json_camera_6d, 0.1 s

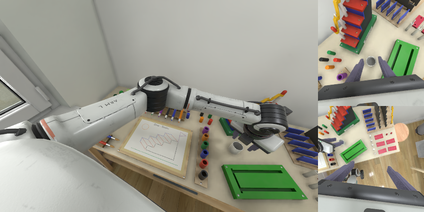R 492 162 75, 12 63 77, 72 47 -50, 128. L 370 159 468, 38 50 78, 53 58 -62, 56. Base. Head 29 43. Camera 1277, 0 -73 -68
{"right": {"position": [0.492, 0.162, 0.075], "rotation": [0.681, -0.613, 0.400, 0.723, 0.474, -0.503], "gripper": 0.128}, "left": {"position": [0.370, 0.159, 0.468], "rotation": [0.763, -0.645, 0.044, 0.526, 0.579, -0.623], "gripper": 0.056}, "base": [0.000, 0.000, 0.000], "head": [0.499, 0.754]}

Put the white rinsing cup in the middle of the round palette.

{"right": {"position": [0.492, 0.163, 0.075], "rotation": [0.681, -0.613, 0.400, 0.723, 0.474, -0.503], "gripper": 0.128}, "left": {"position": [0.369, 0.172, 0.482], "rotation": [0.763, -0.645, 0.044, 0.526, 0.579, -0.623], "gripper": 0.056}, "base": [0.000, 0.000, -0.001], "head": [0.497, 0.754]}
